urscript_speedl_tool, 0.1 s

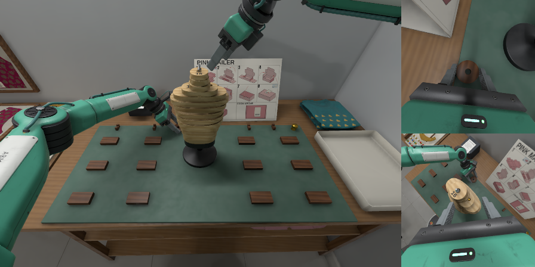R 50 187 475, -45 84 31, 55 -1 83, 67. L -110 572 637, 57 82 0, 4 -3 -100, 55. Base. Head 0 44. Camera 1396, 0 70 72, 100 0 0

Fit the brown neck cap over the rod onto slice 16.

speedl(in_tool([-0.185, 0.149, -0.056, 0.06, -0.21, -0.38]), a=5) # right
rq_move(99) # right
speedl(in_tool([0.102, 0.022, -0.144, 0.00, 0.00, 0.00]), a=5) # left
rq_move(150) # left
set_base([0.000, 0.000, 0.00])
set_head([0.00, 0.00])
